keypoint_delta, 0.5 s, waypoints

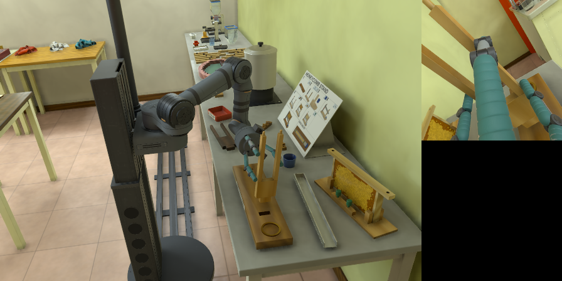R 134 652 972, 21 2 -98, -97 -8 -21, 100. Base. Camera 865, -3 49 87, 100 7 0

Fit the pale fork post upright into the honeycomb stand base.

R496519469473485486484507509 B500500500
